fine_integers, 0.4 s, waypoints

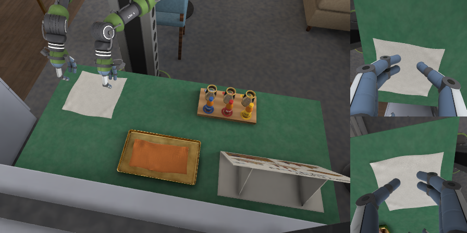R 463 -131 121, -2 1 -100, -100 5 2, 31, tips 0 -25 145, 12 24 147, -12 23 147. L 462 72 122, -1 0 -100, 100 6 -1, 31, tips 0 24 146, 12 -23 146, -12 -24 146. Base. Camera 1074 478 979, -50 -8 -86, -20 98 2
46294,-13088,12145,21596,-22689,-274,3113,0,-2473,14528,1152,2359,14658,-1151,2342,14665,46224,7168,12181,-21496,-22756,82,3073,0,2446,14577,1151,-2309,14647,-1151,-2365,14631,0,0,0

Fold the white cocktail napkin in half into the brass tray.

46390,-12643,12162,21569,-22663,-223,3181,0,-2479,14524,1151,2349,14639,-1151,2386,14652,46317,7611,12097,-21517,-22777,144,3141,0,2511,14536,1151,-2339,14655,-1152,-2328,14624,48,163,1
